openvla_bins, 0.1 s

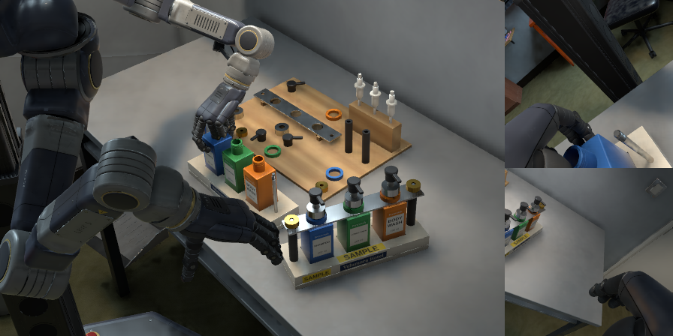R -33 126 1084, 7 77 63, 92 -29 26, 96, tips 15 -12 123, 21 106 124, 4 106 125, -13 107 122, -28 104 102. L -79 -63 1755, 7 78 62, 80 -42 44, 50, tips 15 -13 124, 24 -78 125, 7 -78 125, -10 -42 56, -22 -42 51. Base. Camera 1160, -7 -77 -63

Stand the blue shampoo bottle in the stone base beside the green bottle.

128 128 128 128 128 128 255 128 128 128 128 128 128 128 128 128 128 128 128 128 128 128 127 121 122 128 126 127 164 128 132 128 128 124 128 128 124 128 128 128 130 128 129 131 128 128 128
